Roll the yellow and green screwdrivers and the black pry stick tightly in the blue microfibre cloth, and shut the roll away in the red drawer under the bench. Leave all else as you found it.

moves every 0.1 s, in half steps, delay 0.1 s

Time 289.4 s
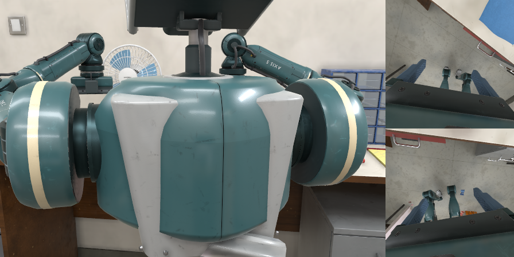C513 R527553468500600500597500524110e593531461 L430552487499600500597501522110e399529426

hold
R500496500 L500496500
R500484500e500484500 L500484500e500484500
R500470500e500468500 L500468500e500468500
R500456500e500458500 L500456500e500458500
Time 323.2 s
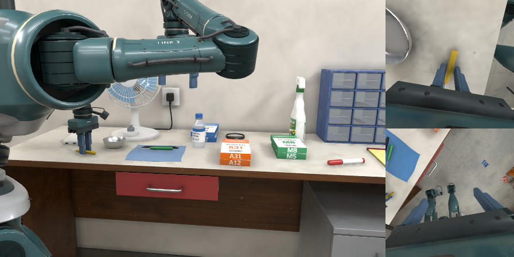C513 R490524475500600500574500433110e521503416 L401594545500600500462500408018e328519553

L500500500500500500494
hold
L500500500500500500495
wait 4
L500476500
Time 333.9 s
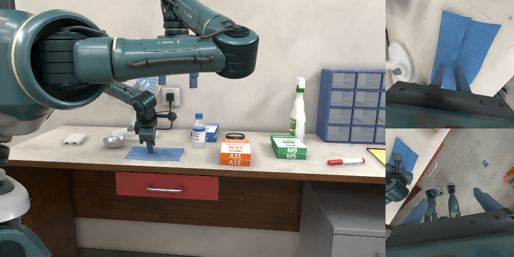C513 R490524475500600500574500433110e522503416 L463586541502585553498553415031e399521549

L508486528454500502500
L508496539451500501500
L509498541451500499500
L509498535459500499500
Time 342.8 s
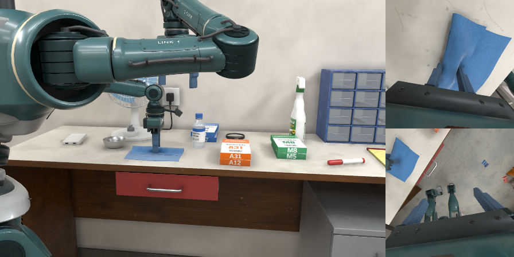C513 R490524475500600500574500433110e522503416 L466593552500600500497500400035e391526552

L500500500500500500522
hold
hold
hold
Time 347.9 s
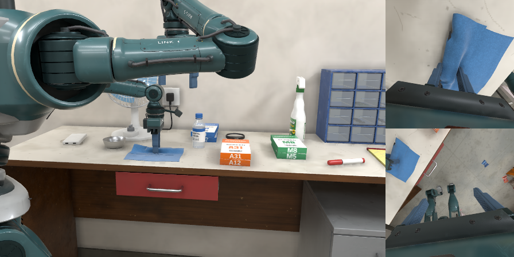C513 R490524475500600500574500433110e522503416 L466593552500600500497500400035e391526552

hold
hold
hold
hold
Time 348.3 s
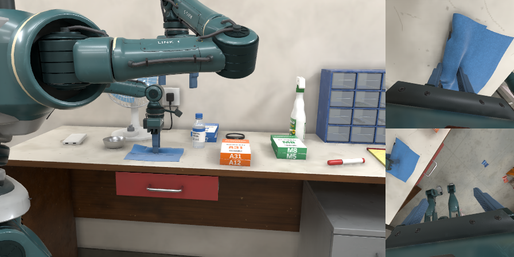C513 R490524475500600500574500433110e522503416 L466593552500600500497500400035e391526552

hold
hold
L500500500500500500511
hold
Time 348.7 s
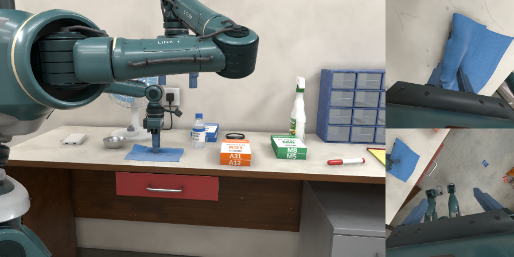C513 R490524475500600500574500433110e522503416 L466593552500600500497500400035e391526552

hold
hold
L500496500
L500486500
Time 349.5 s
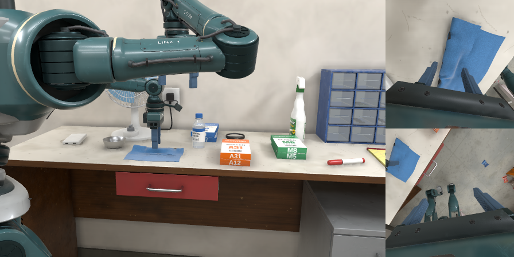C513 R490524475500600500574500433110e522503416 L466588552500600500497500400058e390524552

L500474500
L500486500
hold
hold
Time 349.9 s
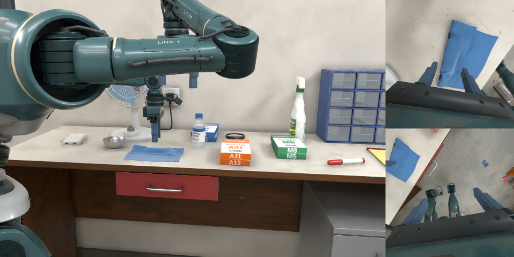C513 R490524475500600500574500433110e522503416 L466582552500600500497500400058e390521553

L500516500500500500460
L500530500500500500460
L500532500500500500460
L500526500500500500460
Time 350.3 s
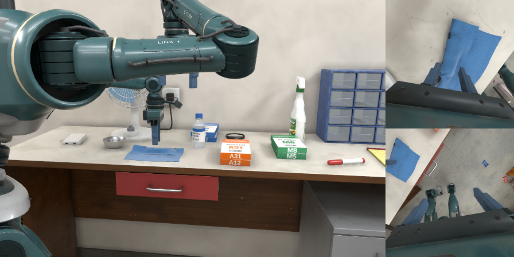C513 R490524475500600500574500433110e522503416 L466586552500600500497500400040e390523553

L500522500500500500464
L500520498
L499512485e500500500
L500504473
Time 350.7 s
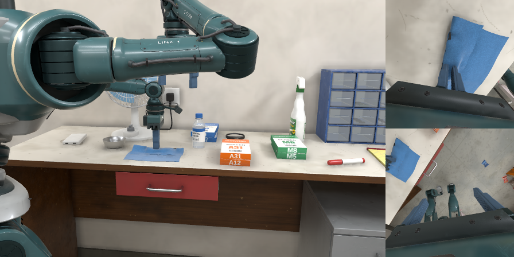C513 R490524475500600500574500433110e522503416 L466590552500600500497500400009e390525552

L497504467
L498504463
L498504465
L498504465
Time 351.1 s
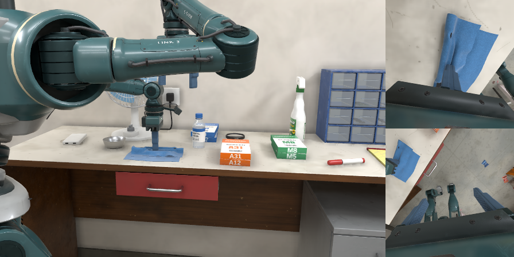C513 R490524475500600500574500433110e522503416 L465590545501600500497500400000e391525552

L497504467
L498500471
L500484484
L500470500500500502530
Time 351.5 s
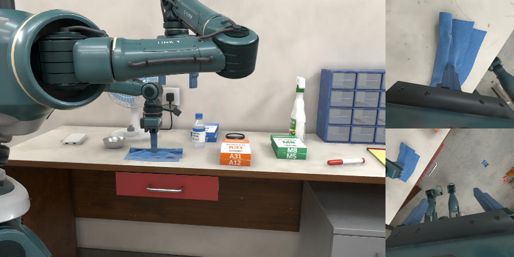C513 R490524475500600500574500433110e522503416 L465590539500600500497500400000e391525552

L501466525
L502474548
L502480558
L501486560
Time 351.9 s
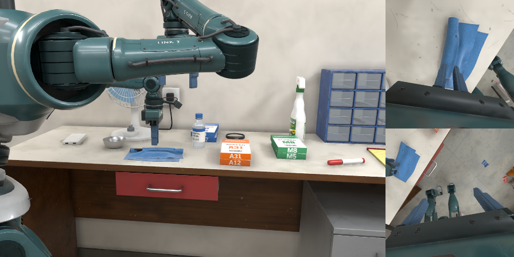C513 R490524475500600500574500433110e522503416 L465583545500600500497500400021e391523553

L501488551
L502492539
L502496521
hold
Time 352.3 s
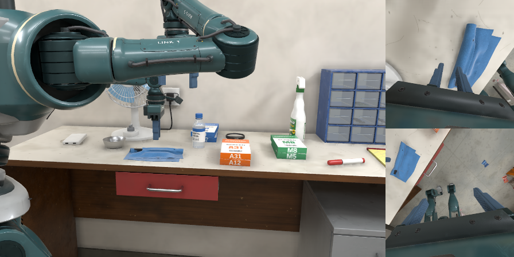C513 R490524475500600500574500433110e522503416 L466581555500600500497500400030e390521553

L500500500
hold
L496500499500500500496
L481500492e477492509
L465500482
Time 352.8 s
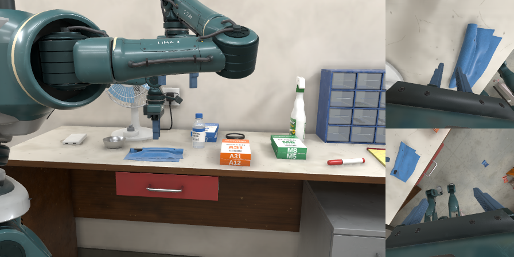C513 R490524475500600500574500433110e522503416 L465581555500600500497500400026e390521553

L454500476
L446500474
L442500473500500500500
L445500472
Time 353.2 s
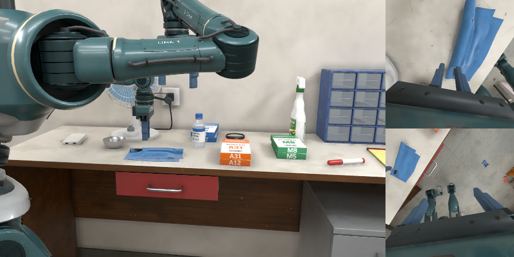C513 R490524475500600500574500433110e522503416 L455581550500600500497500400026e381520556

L454500476
L467500483
L481500492
hold
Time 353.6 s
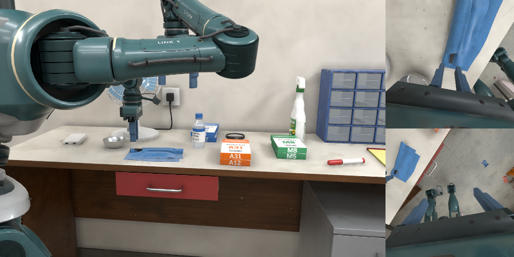C513 R490524475500600500574500433110e522503416 L446581545500600500497500400026e372521558

hold
hold
L490512500501500506474
L480526500500500510500
L482530500500500510500
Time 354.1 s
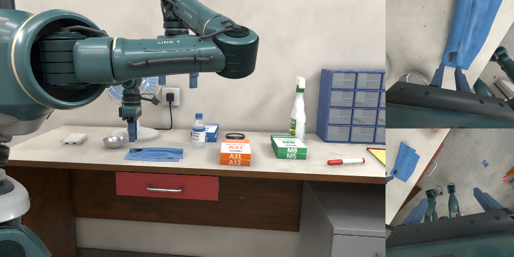C513 R490524475500600500574500433110e522503416 L445582545498600500497500400026e371521558

L488524499501500506500
L494520499
L498520500
L506514501
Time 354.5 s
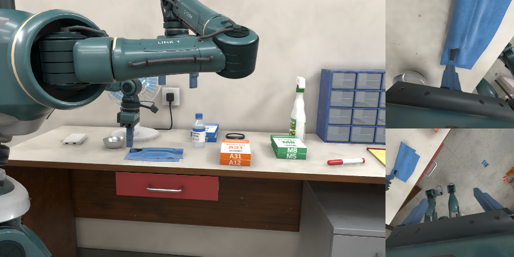C513 R490524475500600500574500433110e522503416 L442588545493600500497500400000e371523558

L510506500
L513500499
L513500499
L514500501e515492499
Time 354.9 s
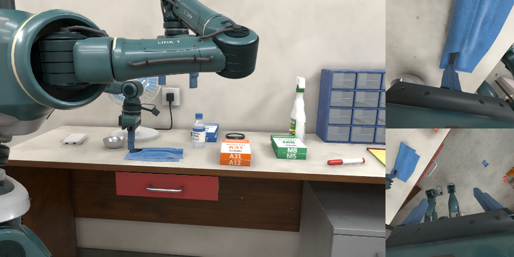C513 R490524475500600500574500433110e522503416 L443590545493600500497500400000e373524557

L514500501
L513498499
L511500498
L508500500
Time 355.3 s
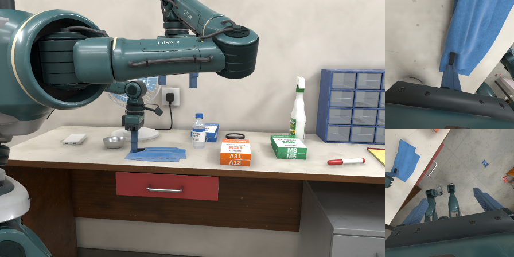C513 R490524475500600500574500433110e522503416 L446589545493600500497500400000e376523557

hold
L500500500
hold
hold
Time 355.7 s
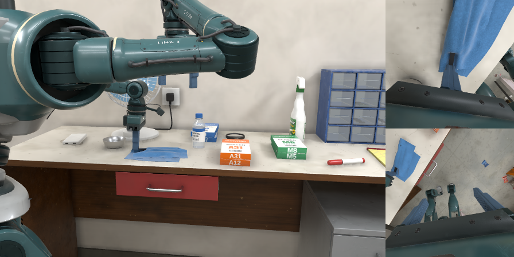C513 R490524475500600500574500433110e522503416 L447589545493600500497500400000e377523557

hold
L492492498
L488484497500500498500
L503474495499500496500
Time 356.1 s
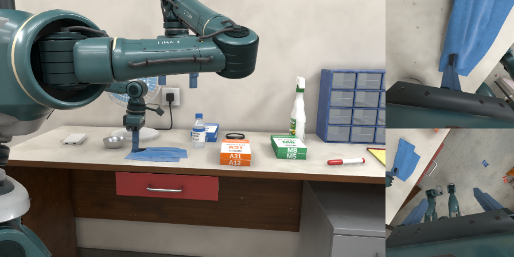C513 R490524475500600500574500433110e522503416 L447589545493600500497500400000e376523557

L524472491499500494500
L548482486499500494500
L565496484
L572504481501500496500
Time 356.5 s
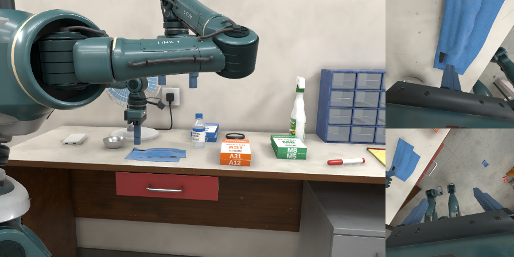C513 R490524475500600500574500433110e522503416 L449584543497600500497500400000e379522557

L565506482501500496500
L548514488
L530522494
L513528497500500498500
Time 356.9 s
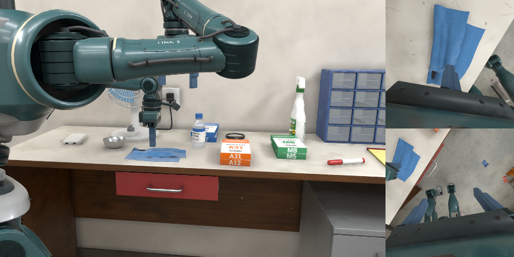C513 R490524475500600500574500433110e522503416 L464585539499600500497500400000e391523552

L504526501
L499516512
L500506520
L500504527
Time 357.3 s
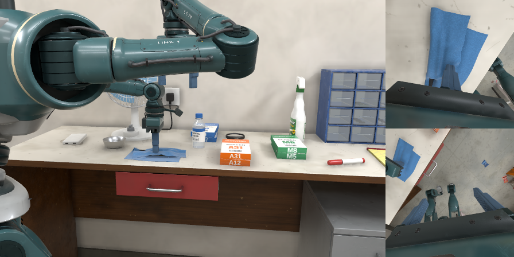C513 R490524475500600500574500433110e522503416 L466590540500600500497500400000e392526551

L500504529
L500504527
L500504527
L500504527
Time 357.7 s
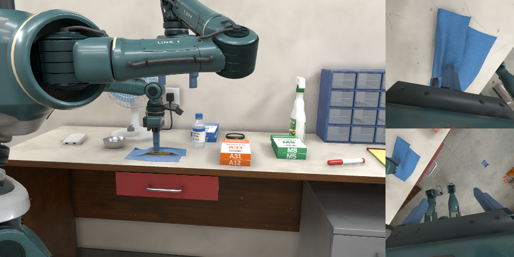C513 R490524475500600500574500433110e522503416 L467590545500600500497500400000e392526551

L501504525
L499504516
L499504506
hold
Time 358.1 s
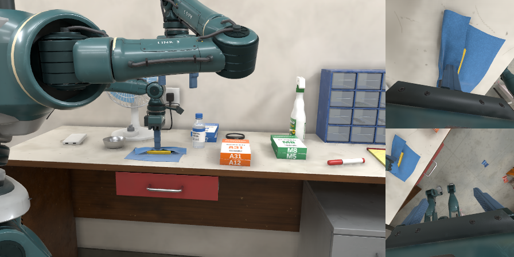C513 R490524475500600500574500433110e522503416 L467590550500600500497500400000e392525551

hold
L497504512e500492502
L496504526
L495504532
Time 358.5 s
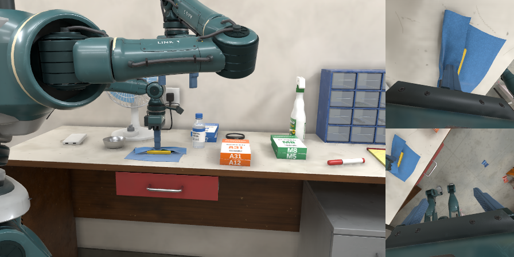C513 R490524475500600500574500433110e522503416 L467590551500600500497500400000e392525552

L493504531
L491504531
L494502529
L494504527
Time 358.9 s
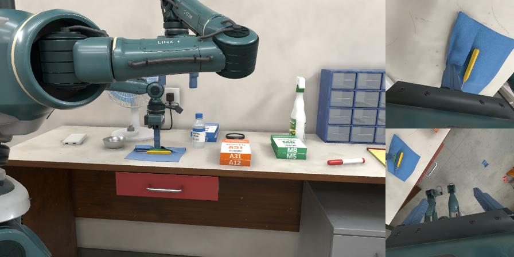C513 R490524475500600500574500433110e522503416 L466591558500600500497500400000e391524552

L492508527
L492510529
L493508531
L495504532
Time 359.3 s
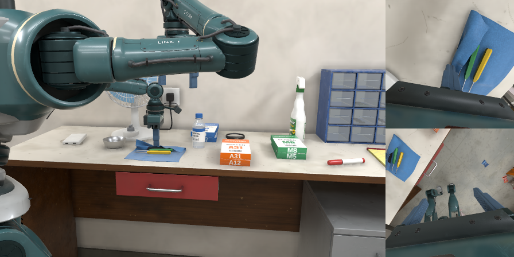C513 R490524475500600500574500433110e522503416 L464592563500600500497500400000e390525552

L497502532
L497496532
L496488528500500500534
L497472516
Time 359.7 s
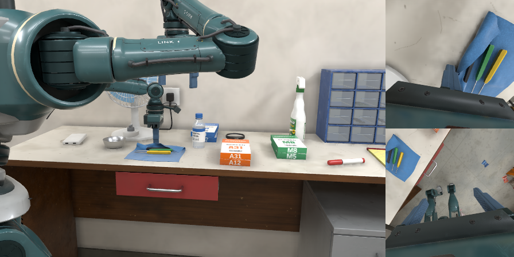C513 R490524475500600500574500433110e522503416 L463592571500600500497500400000e391525552

L494460501
L487458477
L481466457
L481476455e470486514
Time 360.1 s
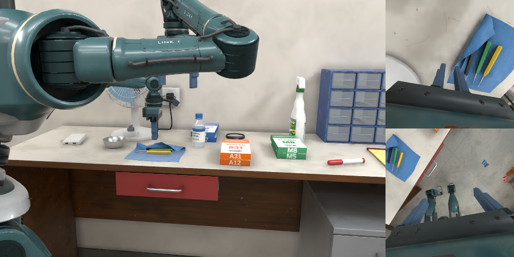C513 R490524475500600500574500433110e522503416 L462586572500600500497500400021e388522554

L487482464e477484509
L492490480e491494504
L497498493
hold
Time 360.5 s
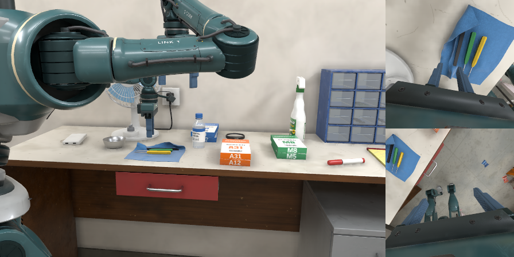C513 R490524475500600500574500433110e522503416 L458581563500600500497500400034e383519556

hold
hold
L516508493500500500495
L533518489
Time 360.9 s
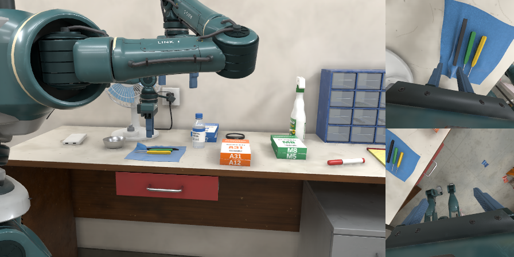C513 R490524475500600500574500433110e522503416 L458581563500600500497500400034e383520556

L542524487500500500495
L542524487
L539522488500500500495
L533522491
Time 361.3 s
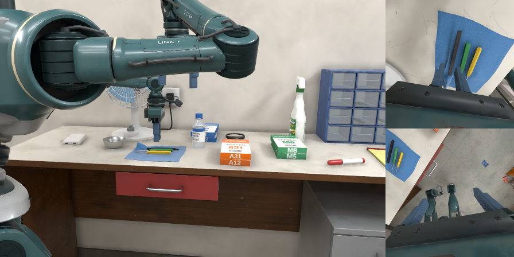C513 R490524475500600500574500433110e522503416 L466586560500600500497500400025e392522552

L520522494
L509522498
L502520500
L500518500
